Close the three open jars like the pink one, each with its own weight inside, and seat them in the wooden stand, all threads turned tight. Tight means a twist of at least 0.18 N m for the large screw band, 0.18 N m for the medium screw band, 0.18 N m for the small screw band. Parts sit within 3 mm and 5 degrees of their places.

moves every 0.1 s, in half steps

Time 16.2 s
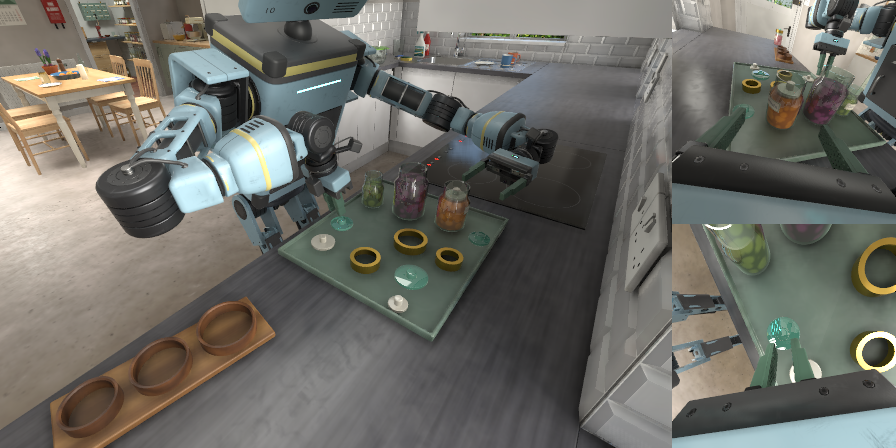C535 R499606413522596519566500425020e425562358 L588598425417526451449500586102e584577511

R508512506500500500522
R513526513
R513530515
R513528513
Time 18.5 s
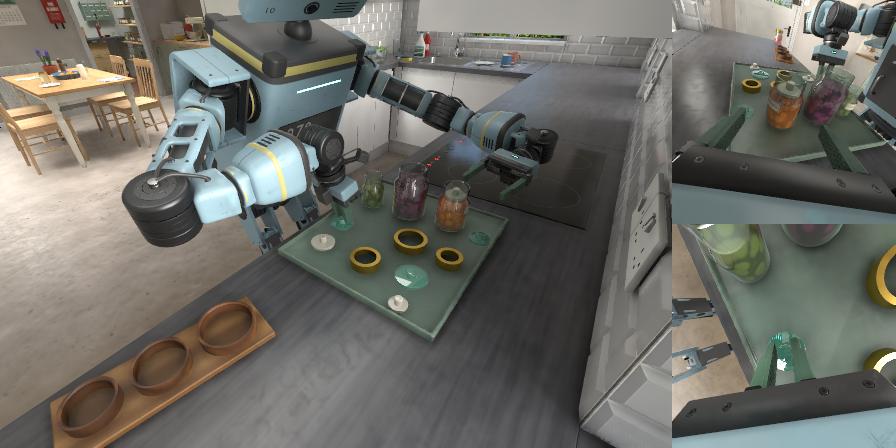C535 R504613416522596519566500425020e431567359 L588598425417526451449500586102e584577511

R526428495500502500500
R538410496500504500500e544454494
R542400498500504500500e550446496
R544400500500504500500e554448500
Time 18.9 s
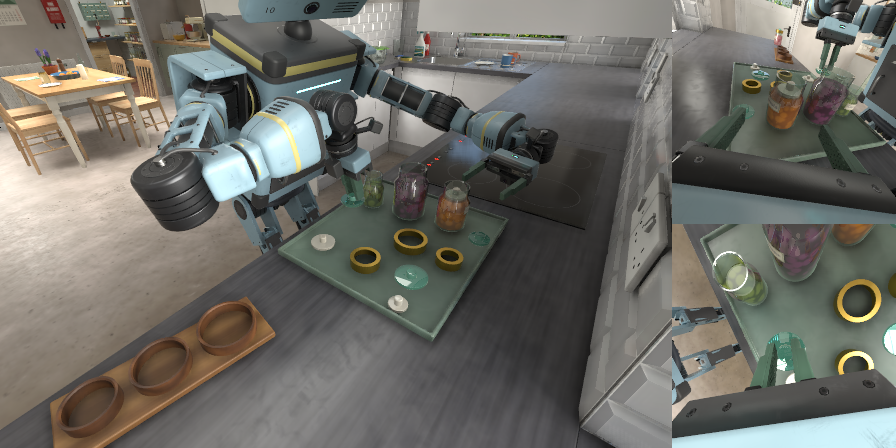C535 R511594415522596518564500423020e440558358 L589598425417526451449500586102e584577510

R556412497500504500500
R574428491500504500500
R593452490500504500500
R605476489500506498500
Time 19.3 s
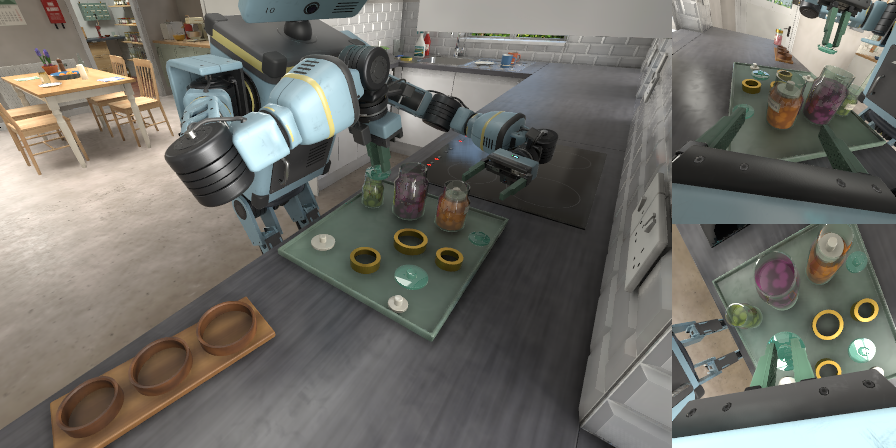C535 R527578414522596518561500421020e455550361 L588598425417526451449500586102e584577510

R609494487500506498500
R609504487500504498500
R605518489500504498500
R597528488500506498500
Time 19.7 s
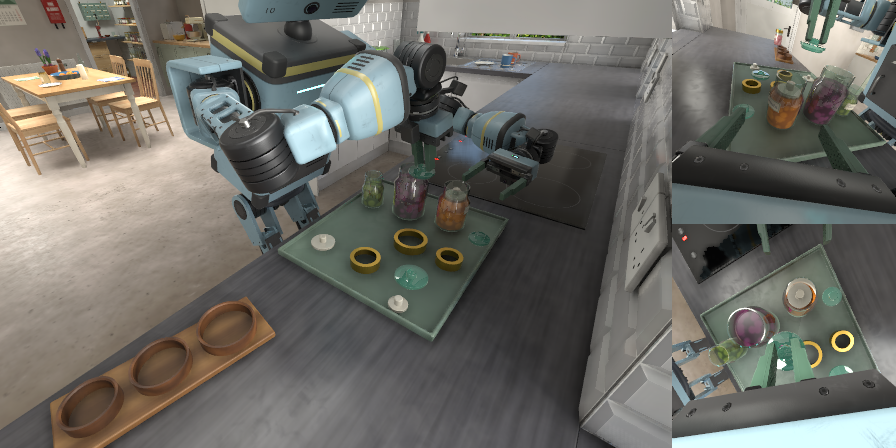C535 R550579411523596518559501419020e472549368 L588598425417526451449500586102e584577511

R577528490
R552524492
R526514495498502498500
hold
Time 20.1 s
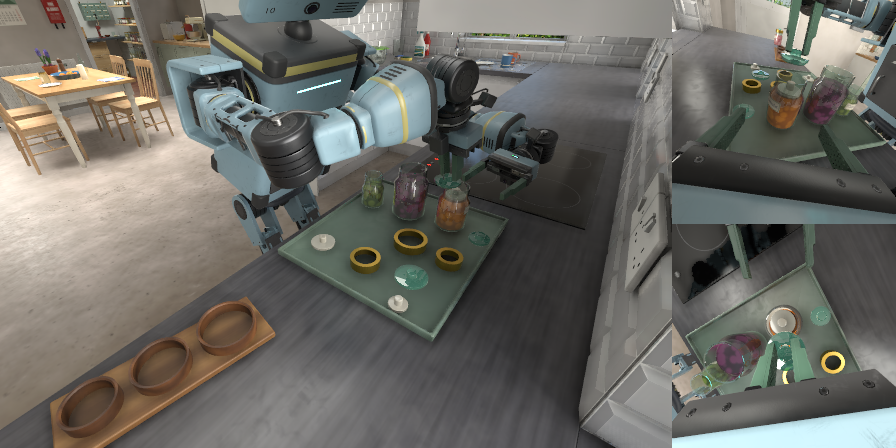C535 R562584409524596517557500418020e480550373 L589598425417526451449500586102e584577511

hold
hold
R515506513
R533510524
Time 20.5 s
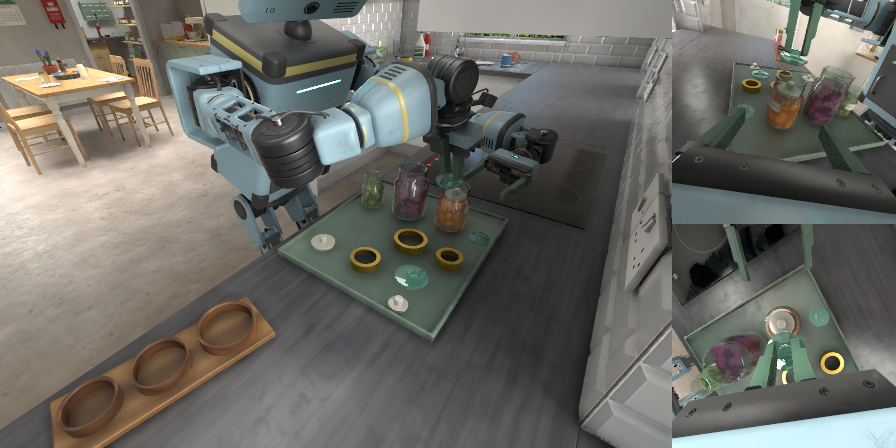C535 R563584409525596516556500417020e481550374 L588598425417526451449500586102e584577510

R539512528
R533512524
R519514513
R506516502
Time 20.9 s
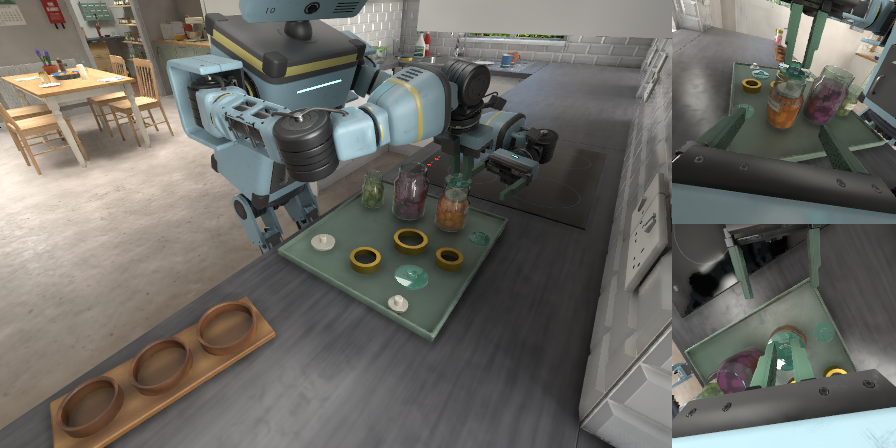C535 R570586415524596516557500418020e487551379 L589598425417526451449500586102e584577511

R500514500
R500510500
hold
hold
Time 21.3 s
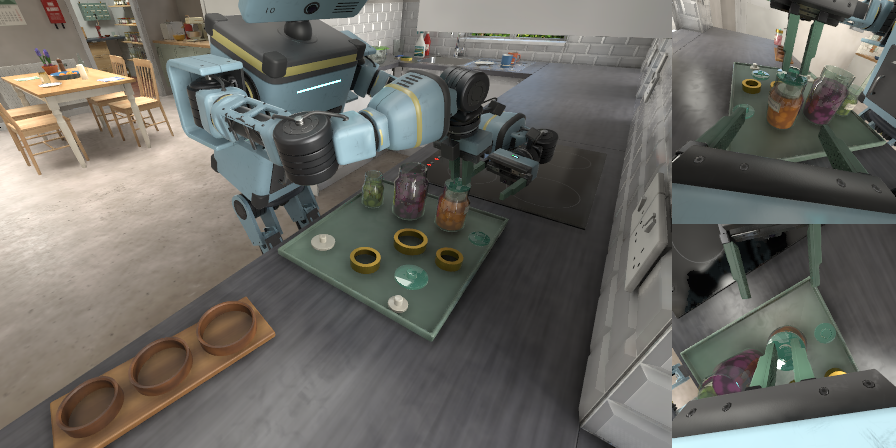C535 R571589415524596516557499418020e487552379 L588598425417526451449500586102e584577510

hold
R498500500502500500540
R498500500502500500540
R500500500500500500540
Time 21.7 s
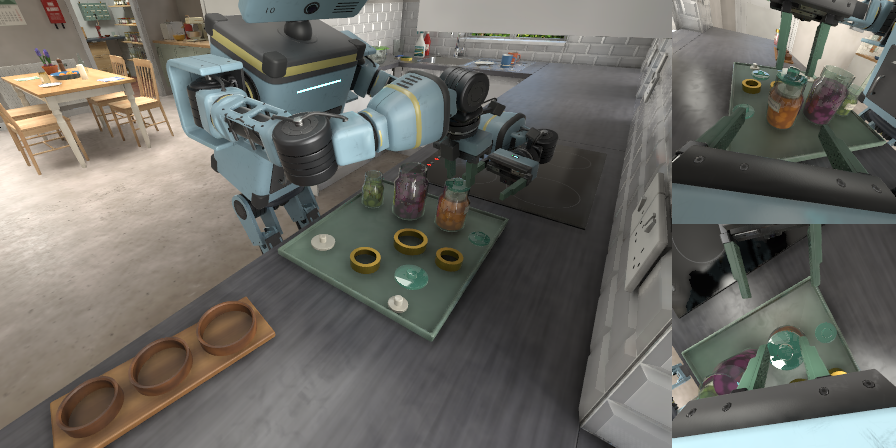C535 R570589415524596517557500418049e486552379 L588598425417526451449500586102e584577511

R502500500500500500538
hold
hold
hold
hold
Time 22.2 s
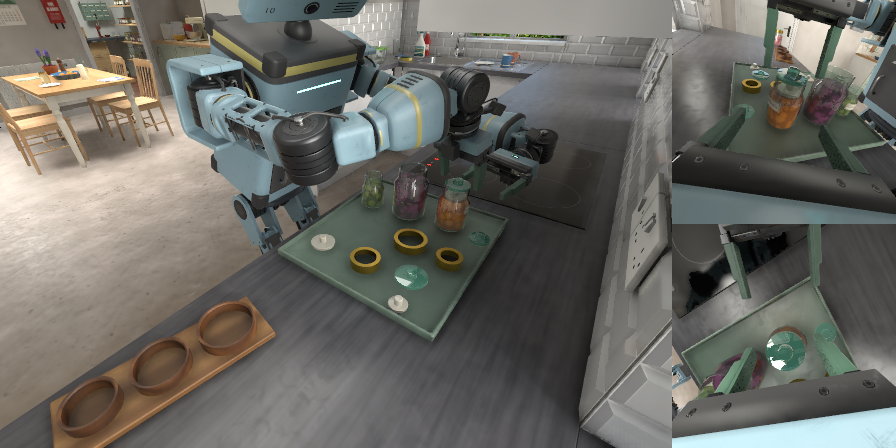C535 R571589415524596517557500418079e486552379 L588598425417526451449500586102e584577511

R498488500
R496466500
R480466489498492502500
R455494472494480506500
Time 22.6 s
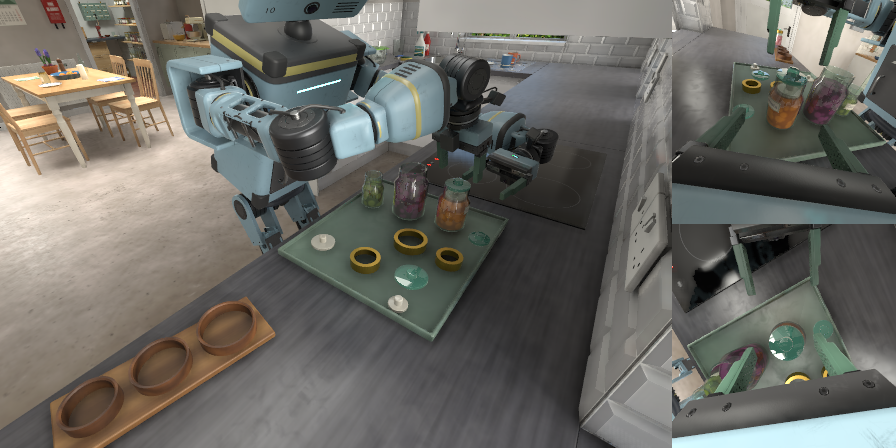C535 R569584414523596517558500419079e486550378 L589598425417526451449500586102e584577511

R434518457494470508500
R422530448492466508500
R418534448492464508500
R418536448492464508500
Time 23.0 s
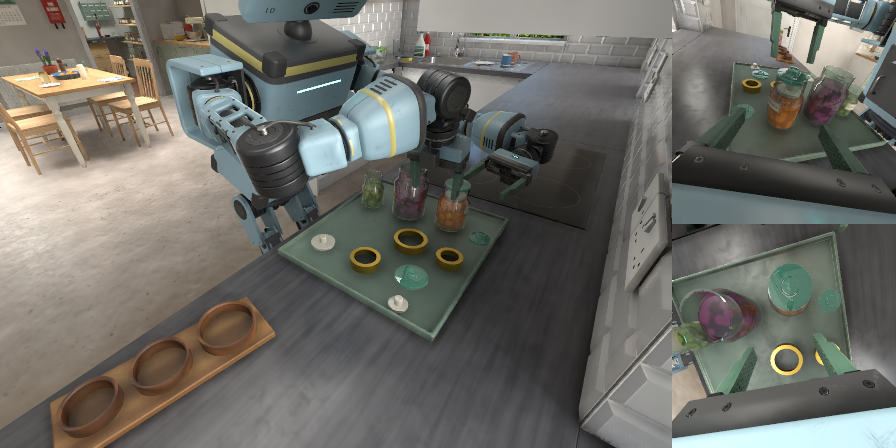C535 R553590404514598516577499436079e474553369 L588598425417526451449500586102e584577510

R418534448490464508500e438506465
R420532448488466507500e435502467
R420534446488466507500
R420534446490464506500
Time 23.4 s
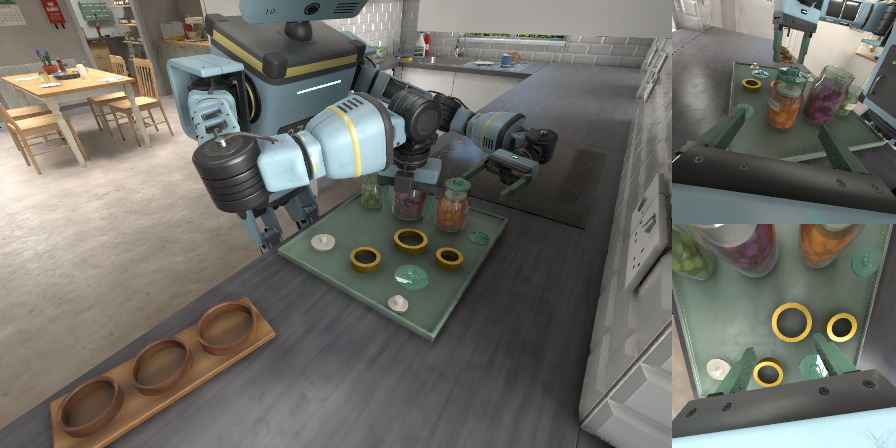C535 R532598391504600509592500462079e460554362 L588598425417526451449500586102e584577511

R420532446490464504500
R422534446488466503500
R432530453490470504500
R450522466492476502500
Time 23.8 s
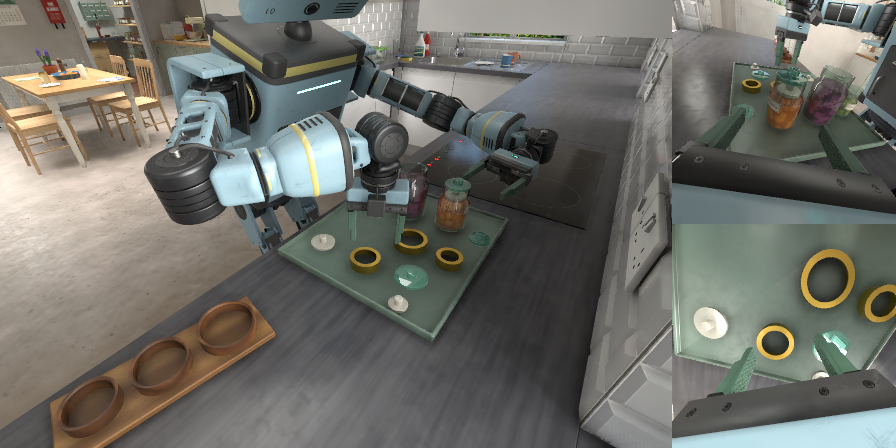C535 R516605380500600502599500485079e444557358 L588598425417526451449500586102e584577511

R469512479494486502500
R486506491
hold
R502500500500500500500
hold
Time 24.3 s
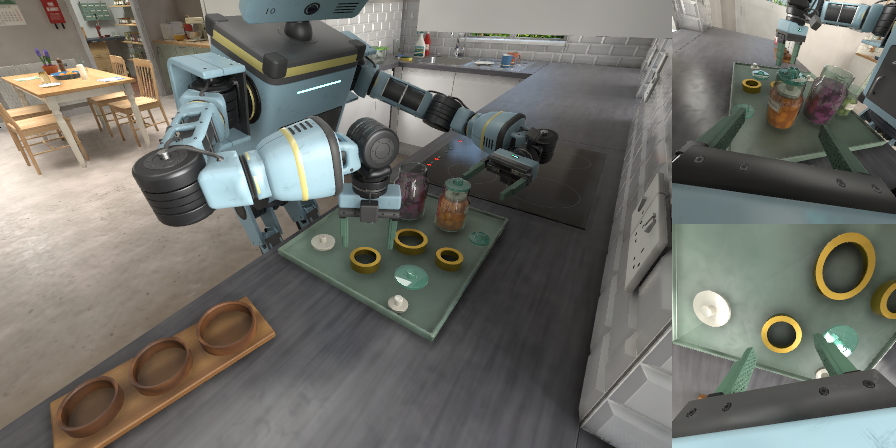C535 R514606378500600500599500490079e440557357 L588598425417526451449500586102e584577511

R500508500 L488502493
R498522502 L469508483
R496534504 L447514472
R496536504 L432518463
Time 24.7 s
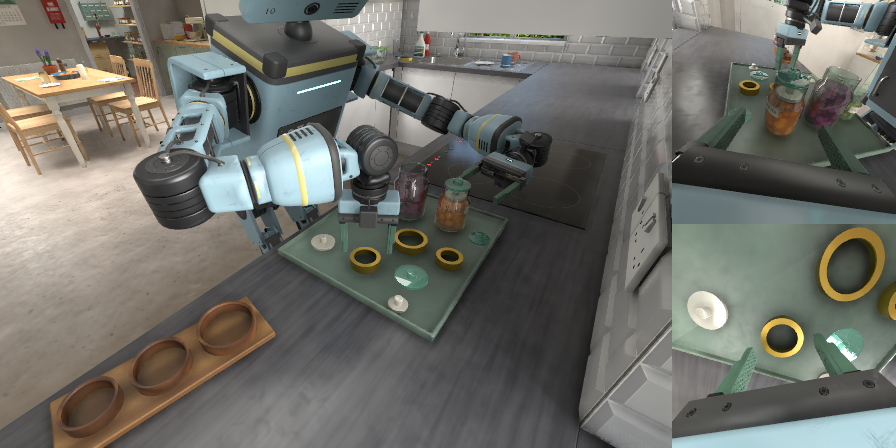C535 R513610379500600500599500490079e439559358 L582600422417526451449500586102e583580512

R498532504 L428520461
R500528502 L434520463
R500518502 L445516467
L459512476
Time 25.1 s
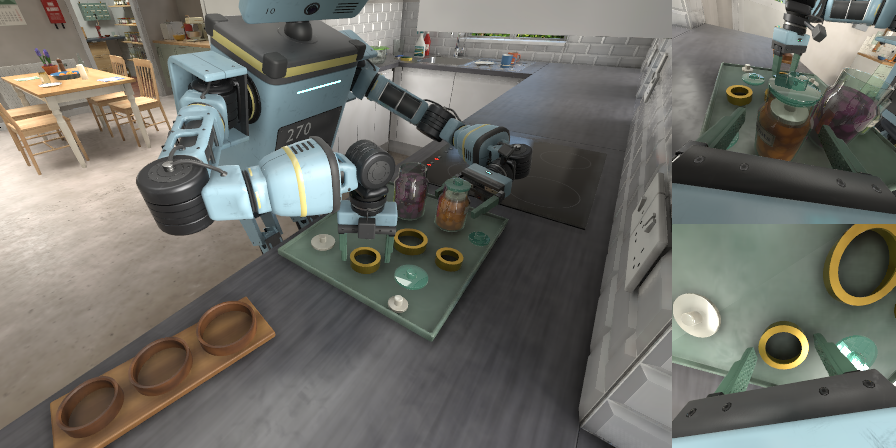C535 R513616379500600500599500490079e439561358 L568604414417526451449499586102e580586510

L475508487
R500500500
hold
L502500500
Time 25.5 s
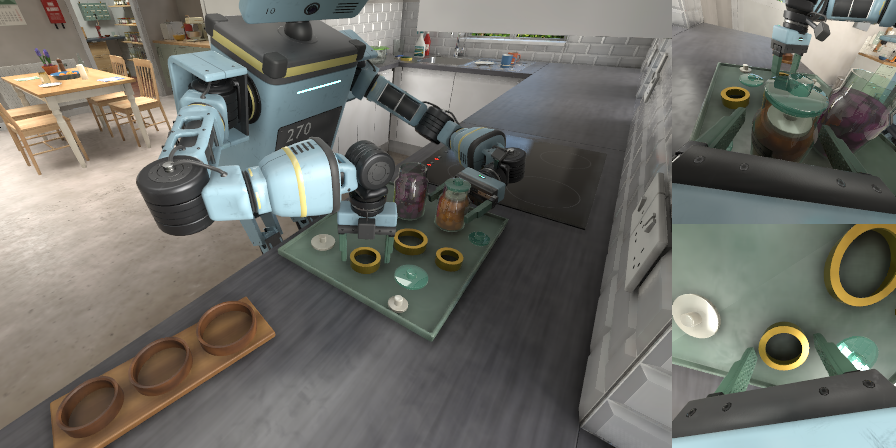C535 R513616379500600500599500490079e439561358 L564605412417526451449499586102e579587510

hold
R500500500500500500460 L500500498498500500460
R500500500500500500460 L500498500500500500460
R500500500500500500460 L500500500500500500460
R500500500500500500460 L500500500500500500460
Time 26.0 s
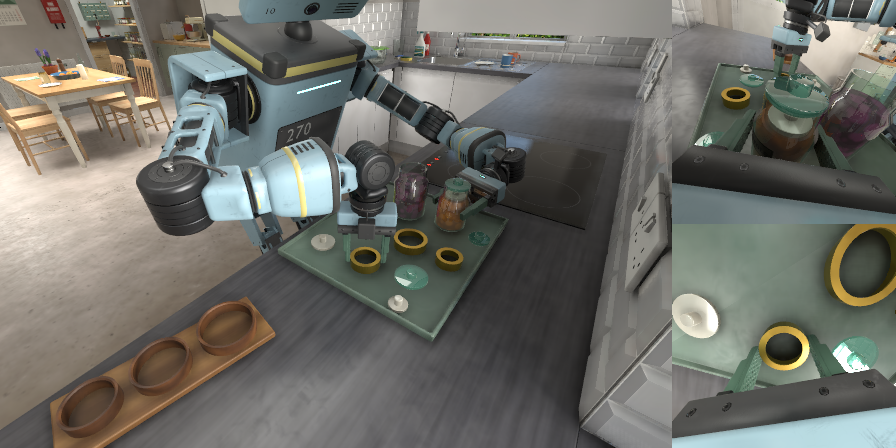C535 R513616379500600500599500490064e439561358 L564605412417526451449500586071e579587510

R500500500500500500490 L500500500500500500460
R500500500500500500490 L500500500500500500490
R504488500500498500490 L500500500500500500490
R510466500e510478498 L500500500500500500490
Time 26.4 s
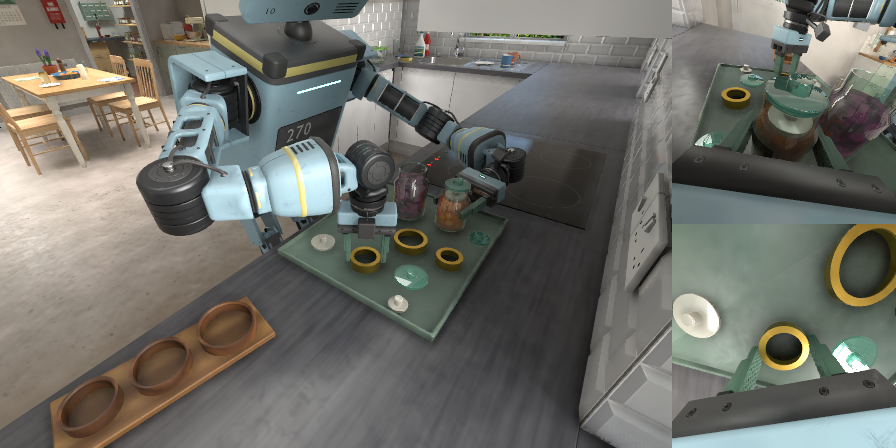C535 R513615379500600500600500490064e439561358 L564605412417526451449500586071e579587510

R532448503500492500500
R562442505500482500500
R584444508500474500500
R592444508500472500500
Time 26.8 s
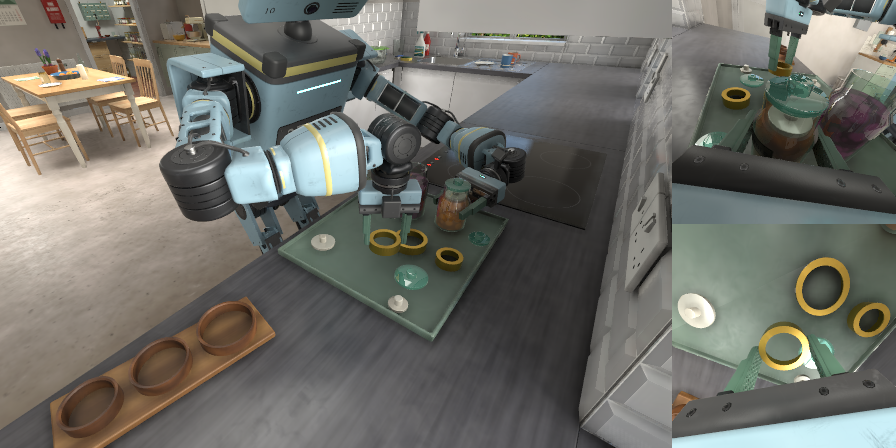C535 R525603380500600500600500502064e451555360 L564605412417526451449500586071e579587510

R594446512500472498500
R595448518500472498500
R593452528500472498500
R590456540500472498500
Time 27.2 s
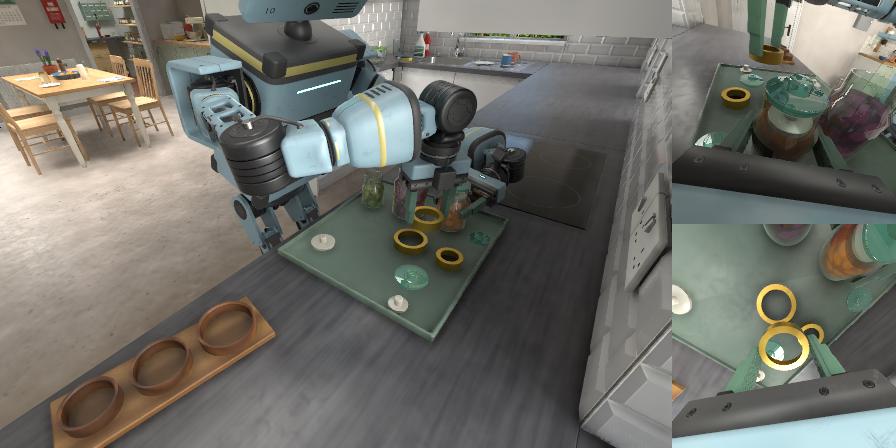C535 R546592384500600500597500524064e472549368 L564605412417526451449500586071e579587510

R588462550498472498500
R586466556498472500500
R577472566500472500500
R560482579500472498500
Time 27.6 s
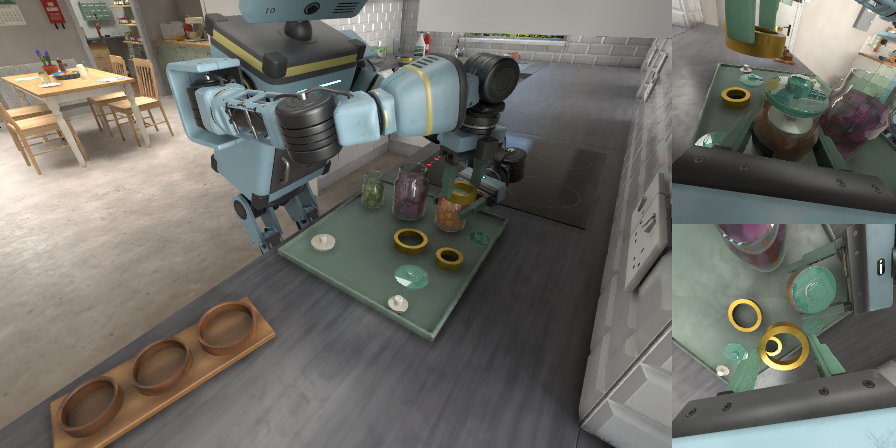C535 R565584397499600500590501544064e490543383 L564605412417526451449500586071e579587510

R543490576500476498500
R525496561500484498500
R512500539500490500500
hold
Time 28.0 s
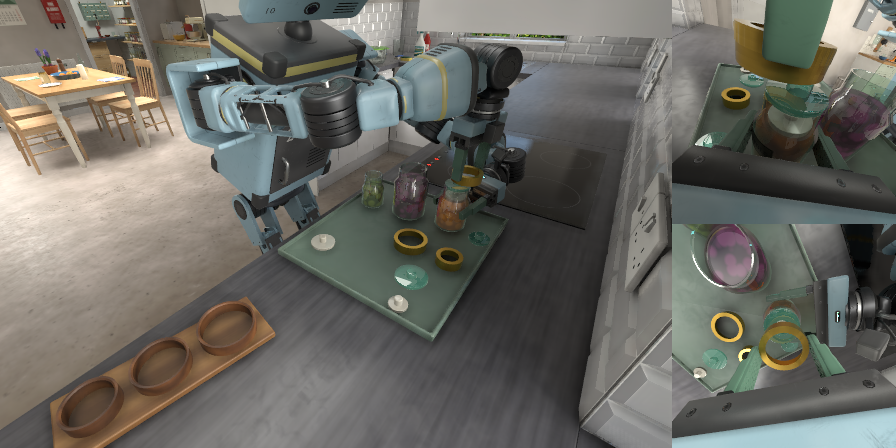C535 R571583410500600500583500556064e498542392 L564605412417526451449500586071e579587510

R500500502
hold
hold
R490504510
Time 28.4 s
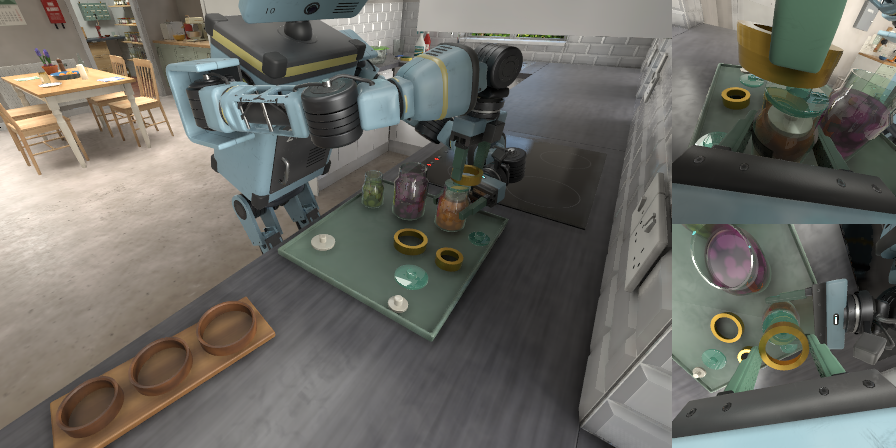C535 R571583411500600500583500556064e498542392 L564605412417526451449500586071e579587510

R481508519
R485514515
R494518506
R500524500
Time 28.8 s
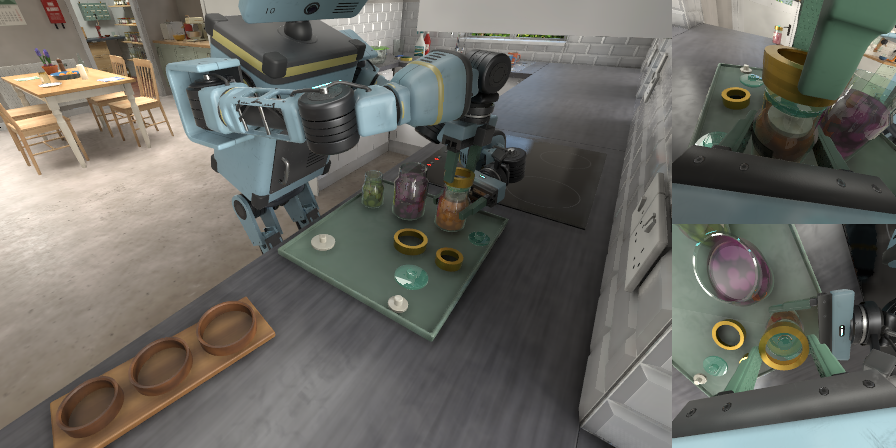C535 R568586413500600500583500556064e496544390 L564605412417526451449500586071e579587510

R502526500
R500522500
R500516500
R500508498
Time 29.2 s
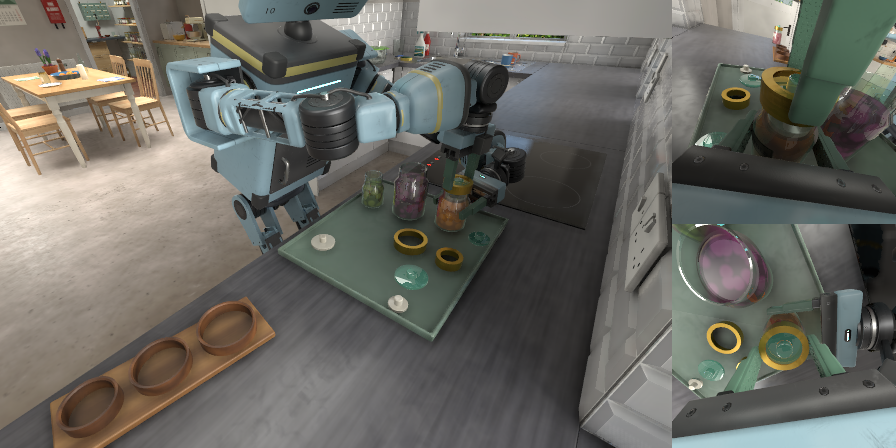C535 R569590413500600500583500556064e496546390 L564605412417525451449500586071e579587510

R500504498
hold
hold
R500504498500544500500
R500504498500586500500
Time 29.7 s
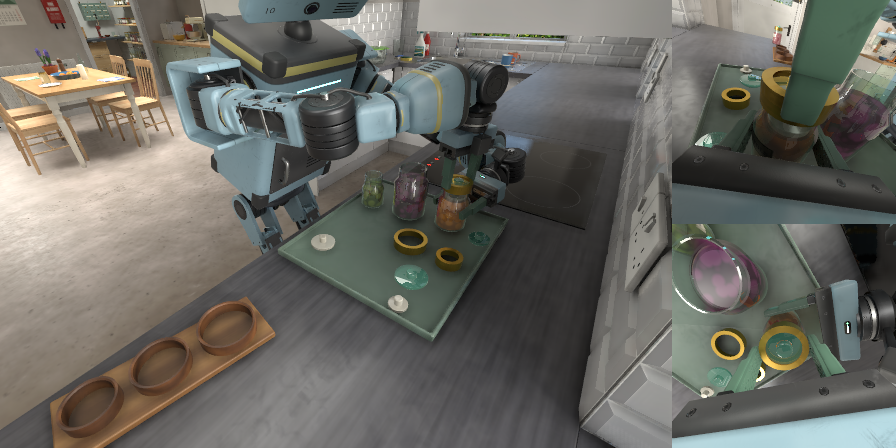C535 R569590414500600500593500537064e496546390 L564605412417525451449500586071e579587510

R500504498500602502500
R500504498500604502500
R500504498500602502500
R500504498500602502500
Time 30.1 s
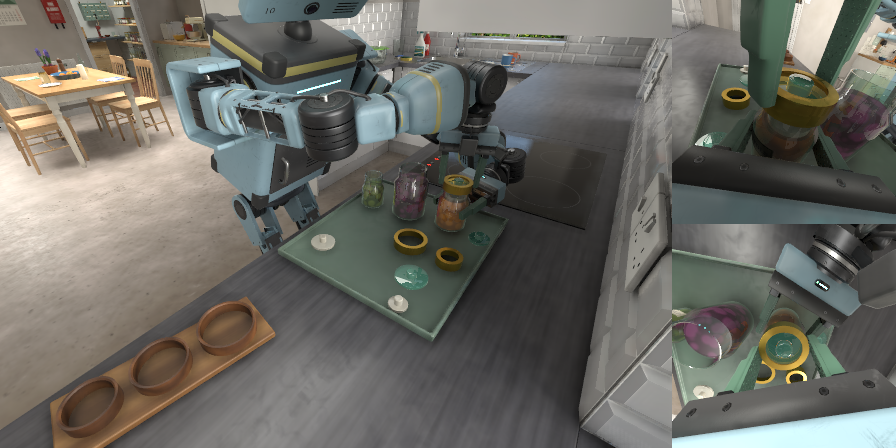C535 R569591414501600500593499462064e496547389 L564605412417525450449500586071e579587510

R500504498500604504500
R498504498502604504500
R498504498502604504500
R498504498502604504500
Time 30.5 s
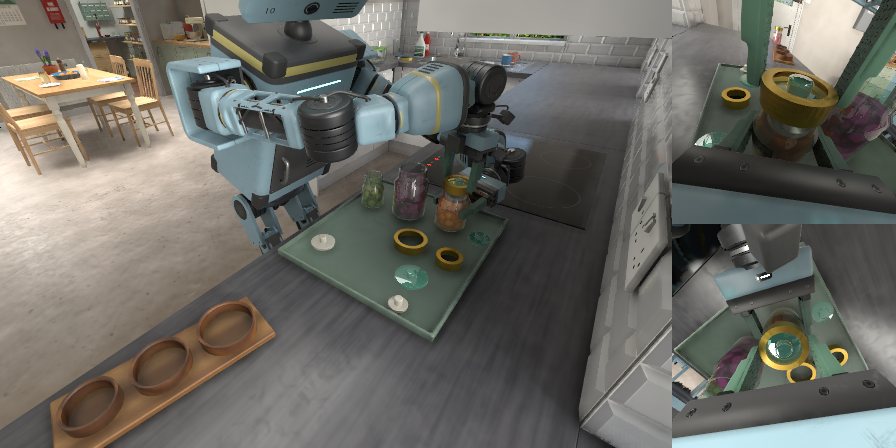C535 R569591413501600499539499408064e496547389 L564605412417525451449499586071e579587509

R500504500502604504500
R500504500502604504500
R500504500504604504500
R500504500504602502500
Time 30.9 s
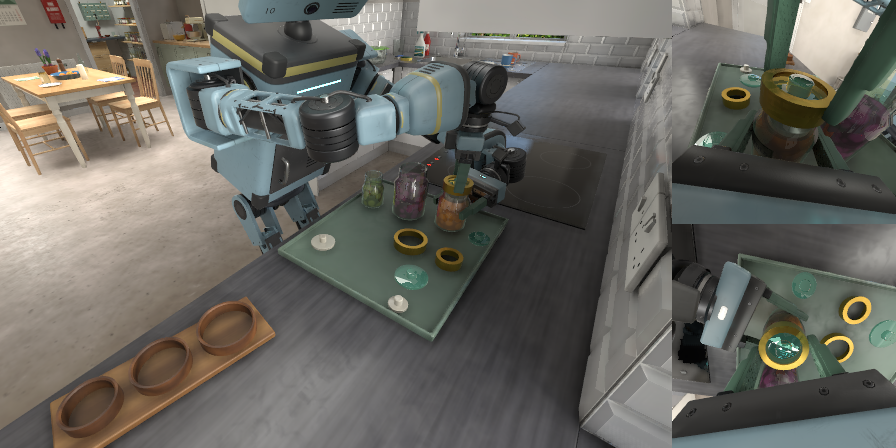C535 R569591413500600499464499407064e496547390 L564605412417526451449499586071e579586509

R500504500502602502500
R500504500502604502500
R500504498502604502500
R500504498502604500500
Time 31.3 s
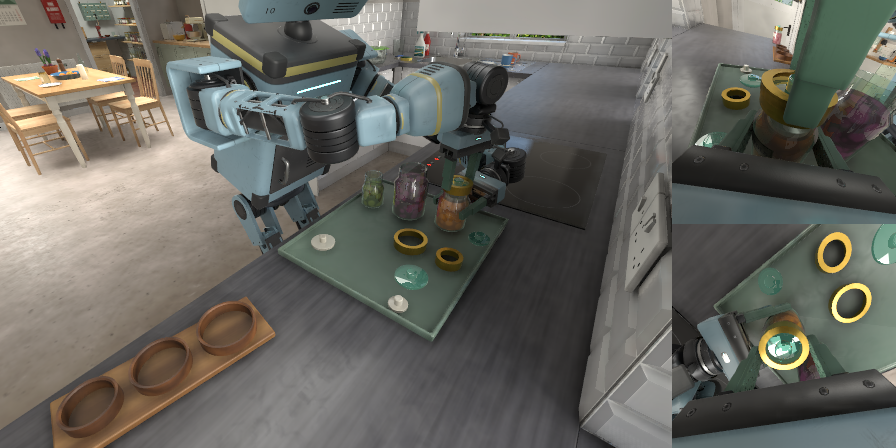C535 R569591414500600500409500459064e496548390 L564605412417526451449500586071e579587509

R500504498500604502500
R500504498500604502500e500514502
R500504498500604502500
R500504498500604502500
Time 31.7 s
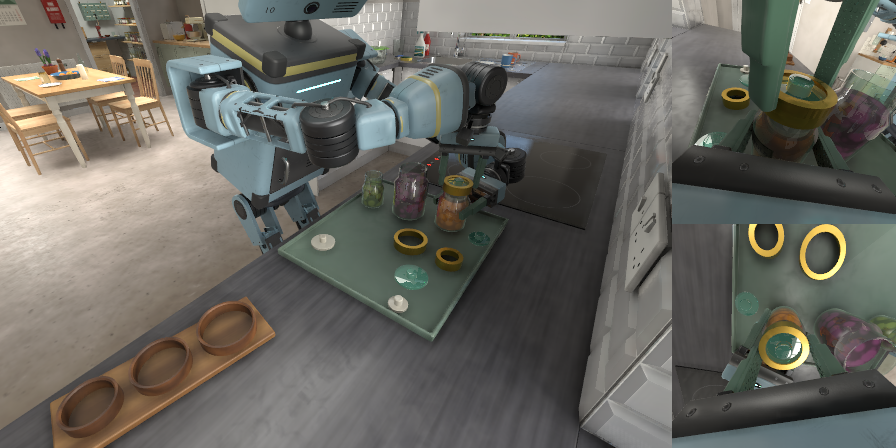C535 R569591414501600500406501535064e496550390 L564605412417525451449500586071e579586509

R500504498500604502500
R500504498502596504500
R498504498502560502500
R498504498
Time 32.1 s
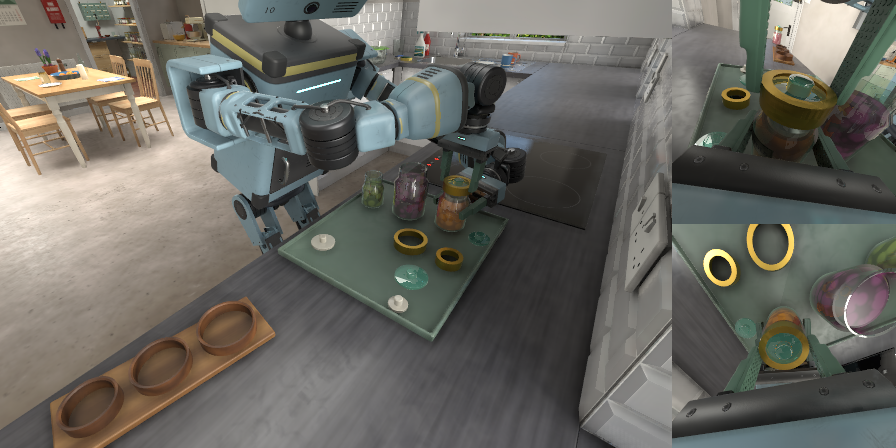C535 R569591414501600499438501579064e496551390 L564605412417526451449500586071e579586509

hold
hold
R500504498502502502512
hold
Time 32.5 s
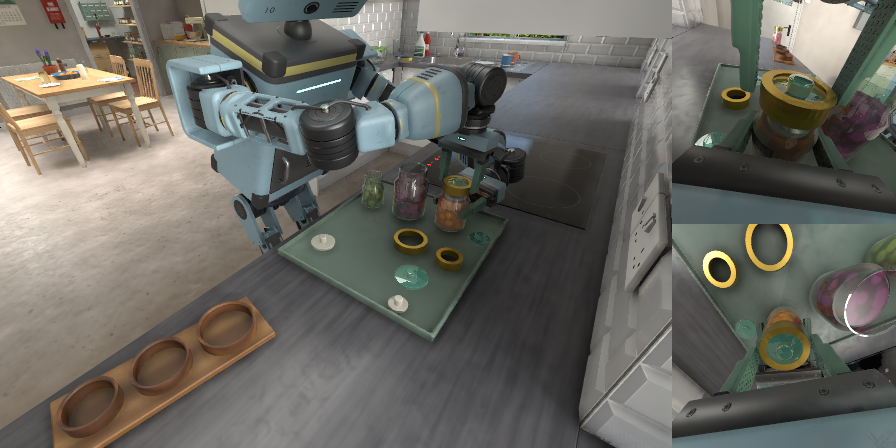C535 R569592413501600500439501579075e496551390 L564605412417525451449500586071e579586509

hold
hold
R500498500500476500500
R500500500500434500500
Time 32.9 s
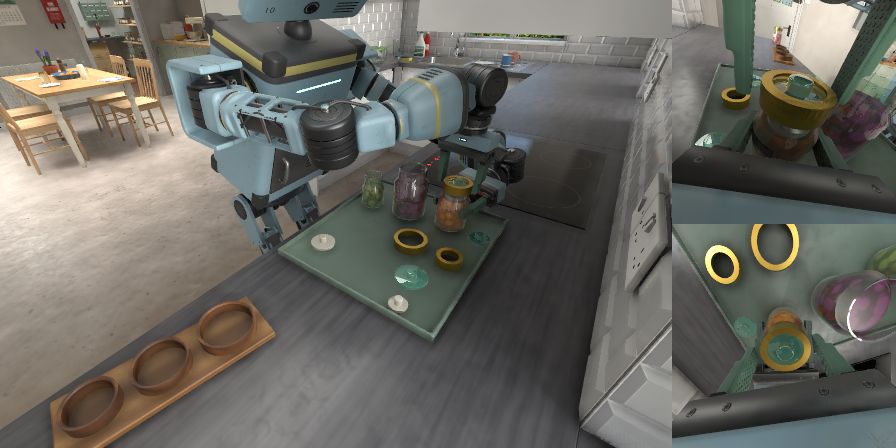C535 R569592413500600500428500570076e496551390 L564605412417525450449500586071e579586510

R500500502500406498500
R500500502500398498500
R498500500500396498500
R500502500500396498500
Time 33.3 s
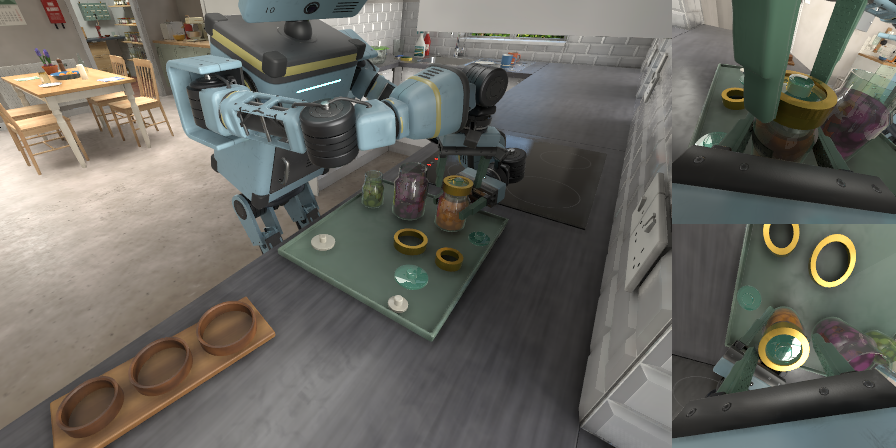C535 R569592413500600500400500499076e496550390 L564605412417525451449500586071e579586510

R500502498500396498500
R500502500500396498500
R500502500500396498500
R500500500500396496500
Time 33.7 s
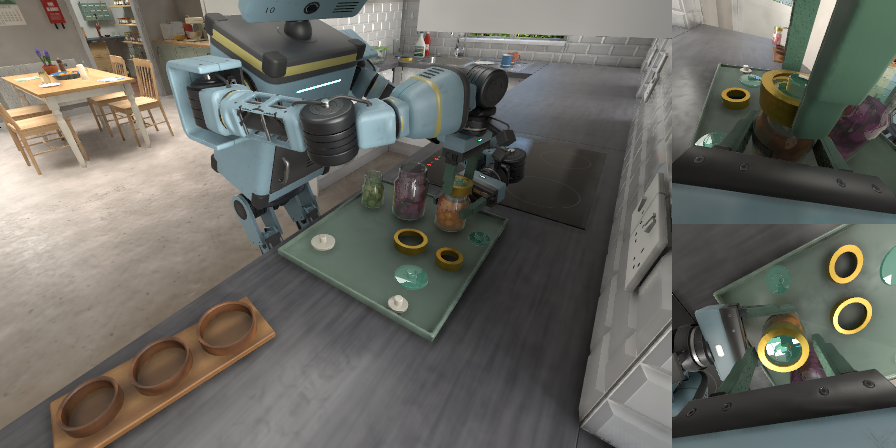C535 R569592413500600500430500428076e496549390 L564605412417525451449500586071e579586510

R500500500500396496500
R500500500500396498500
R500500500500396498500
R500500500500396498500
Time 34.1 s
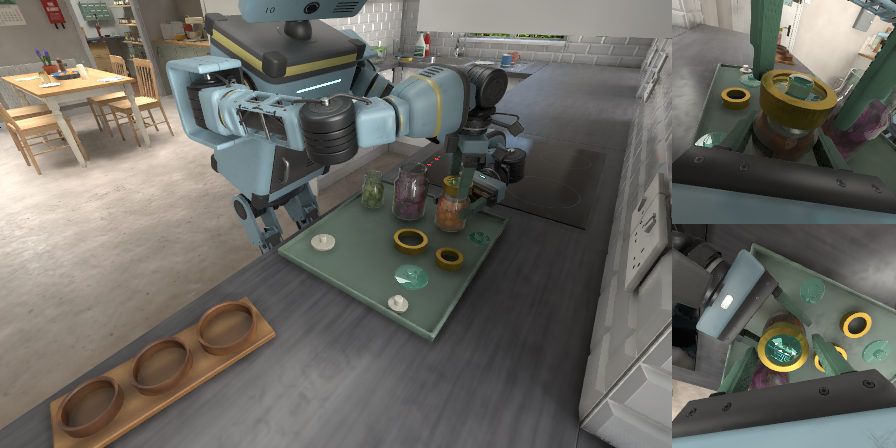C535 R569592413500600500502500400076e496548389 L564605412417525451449500586071e579586509

R500502500500396498500
R500502500500396498500
R500500500500396498500
R500500500500398498500
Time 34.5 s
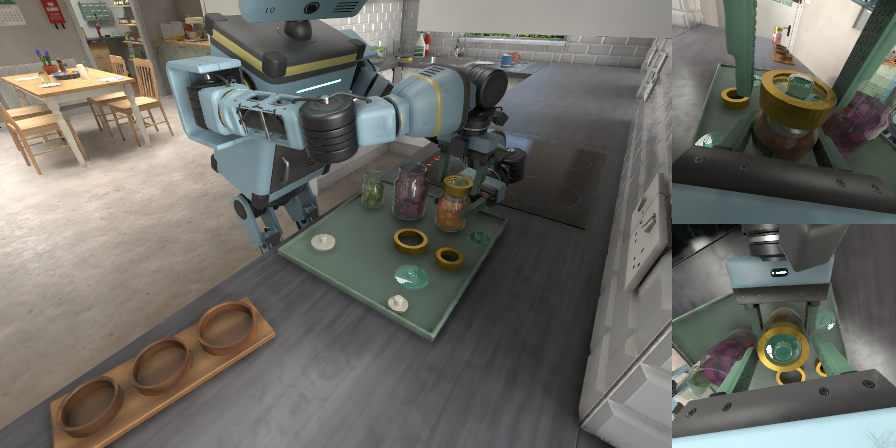C535 R569592413500600500572500431076e496548389 L564605412417525451449500586071e579586510

R500502500500398498500
R500502500500396498500
R500500500500396498500
R500500500500396498500
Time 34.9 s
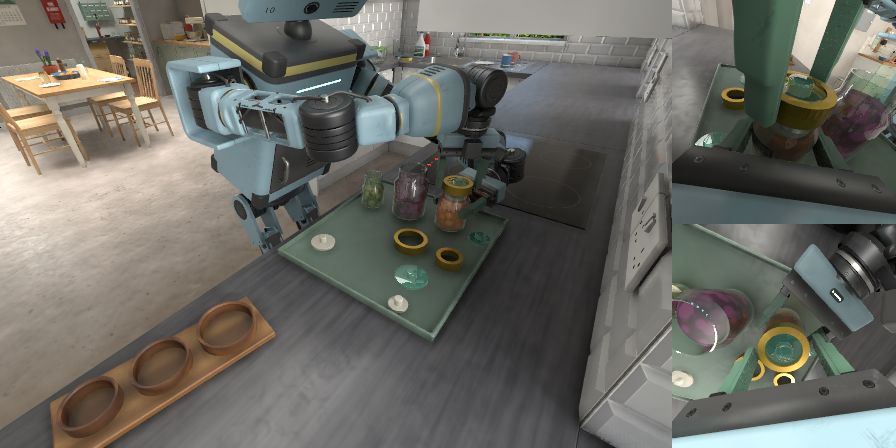C535 R569592413500600500600500503076e496547389 L564605412417525451449500586071e579586510

R500502500500396498500
R500502500500396498500
R500500500500396498500
R500500500500396498500
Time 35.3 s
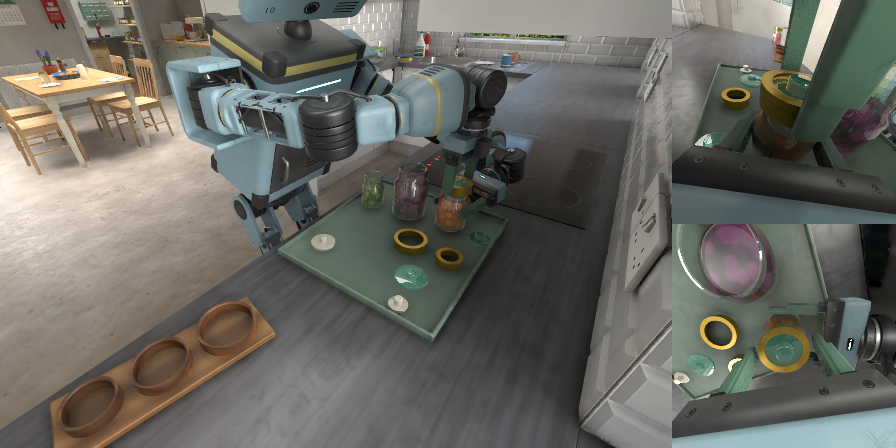C535 R569592413500600500568500573076e496547389 L564605412417525451449500586071e579586510

R498500500500396498500
R498500500500396498500
R500500500500420498500
R500500500500462500500
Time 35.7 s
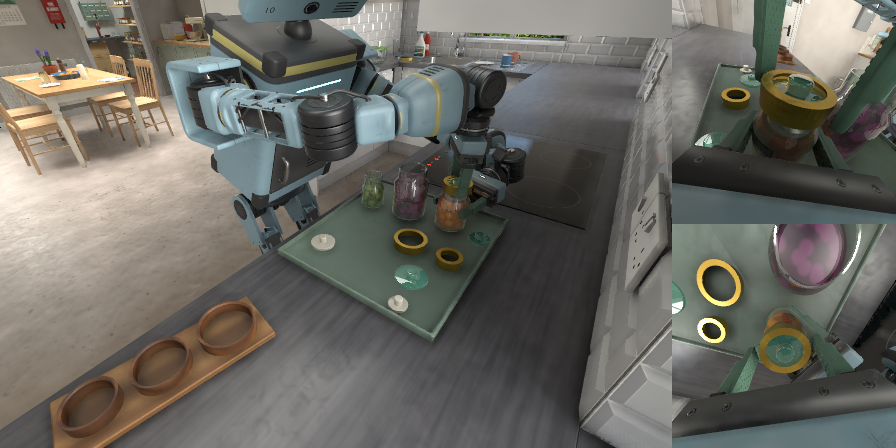C535 R569593413500600500513500599076e496547389 L564605412417525451449500586071e579586510

R500500500
hold
R500500500500500500500
hold
hold
R500500500500500500493
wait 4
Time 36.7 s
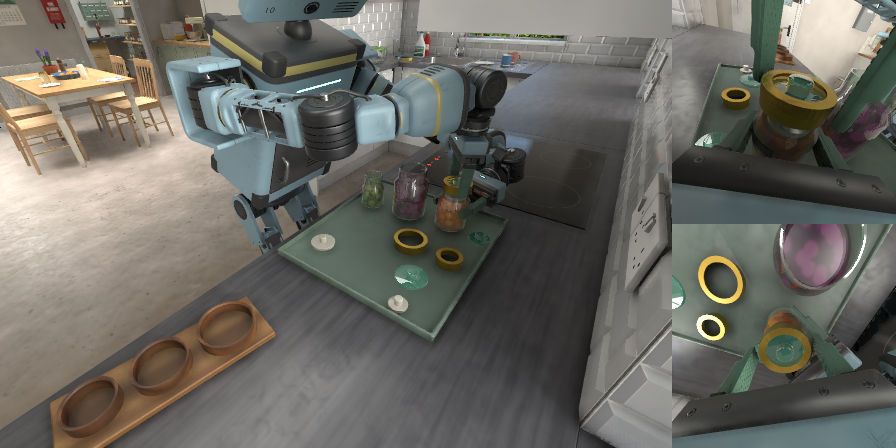C535 R569593413500600500509500600070e496547389 L564605412417525451449500586071e579586510

R500500500500500500493
hold
R500500498500500500493
hold
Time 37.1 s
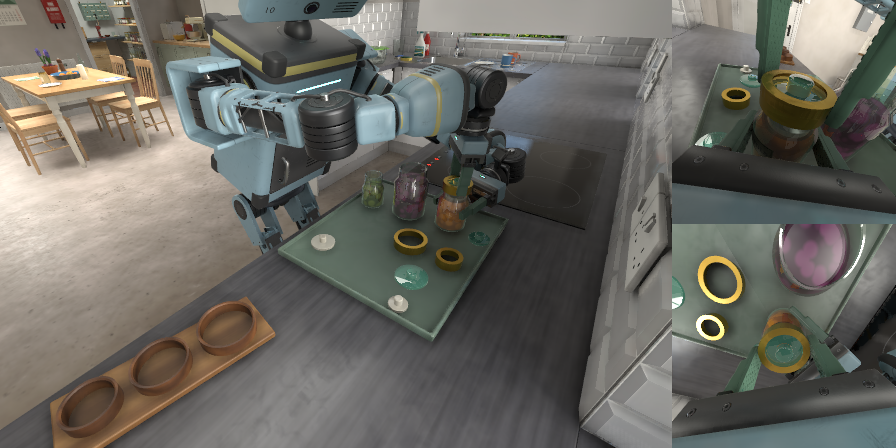C535 R569593414500600500509500600064e496547389 L564605412417525451449500586071e579586509

R500500498500500500493
R500500498500524500500
R500500498500566502500
R500502498500596502500
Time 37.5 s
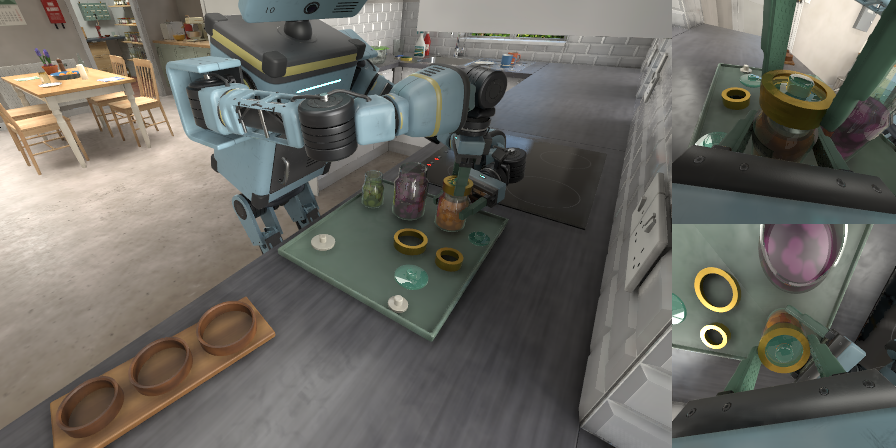C535 R569593413500600500531499595064e496547389 L564605412417525451449499586071e579586509

R500502498500604502500
R500502498500604504500
R500502498500606504500
R500502498500606504500
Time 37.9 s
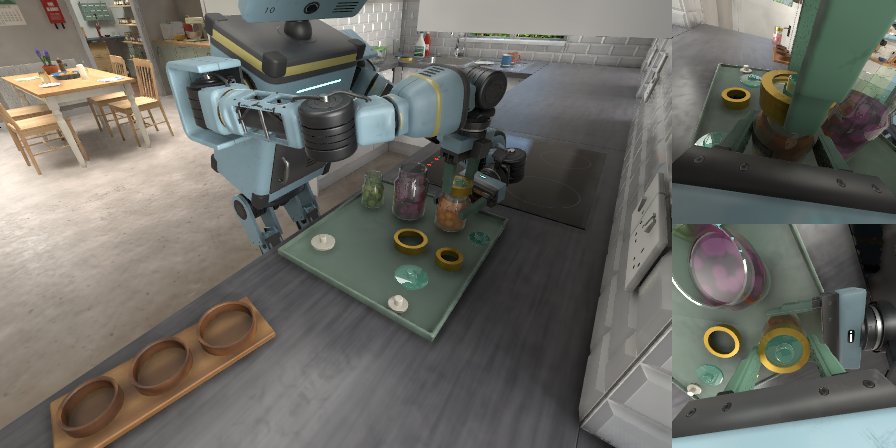C535 R569593414501600500589499546064e496547389 L565605412417525451449499586071e579586509

R498500498500606504500
R498500498500606504500
R498502498500606504500
R498502498500606506500
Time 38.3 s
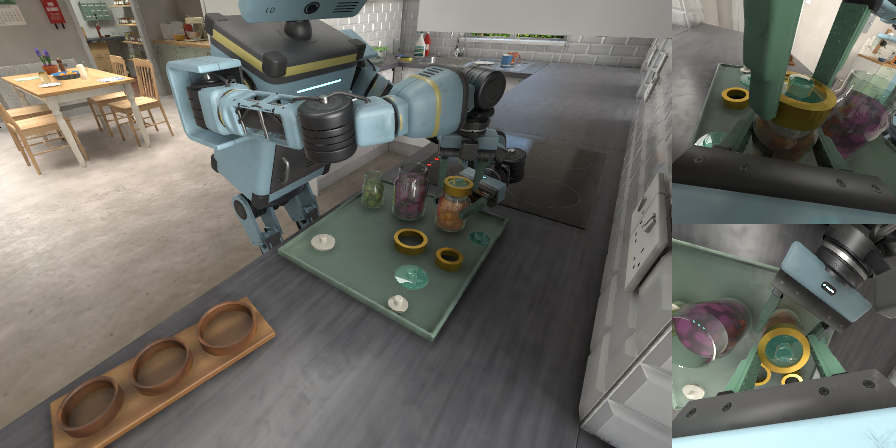C535 R569593413502600500595498468064e495547389 L565604412417525451449499586071e579586509

R498502500502604506500
R498502500502604506500
R498502500502606506500
R498502500504604504500
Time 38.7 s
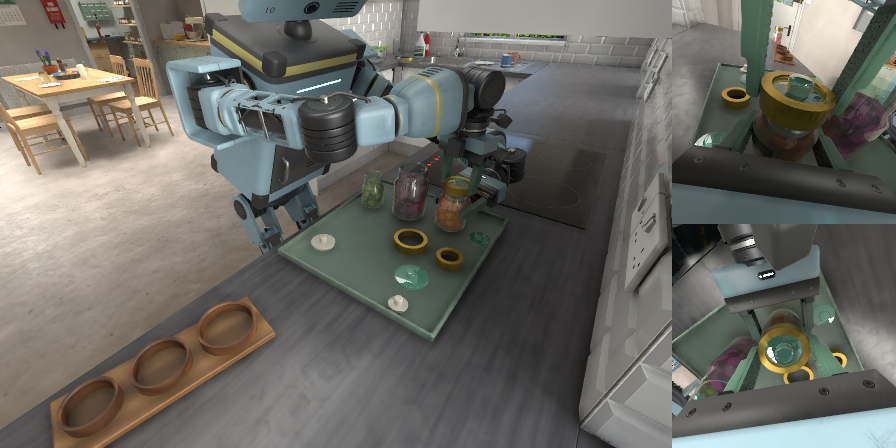C535 R569593413501600499544498410064e496547389 L565604412417525451449499586071e579586509

R498500500504604504500e502512502
R498500500504604504500
R500500502504604502500 L500502502
R500500500504604502500
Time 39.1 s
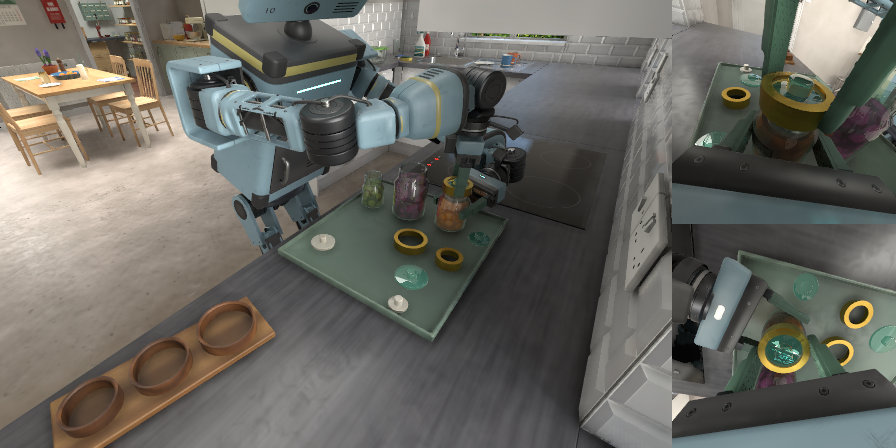C535 R569593413500600498477499403064e496549390 L564605412417526451449499586071e579586509

R500500500504604502500
R500500500502604500500
R500500500502604500500
R500500500502604500500
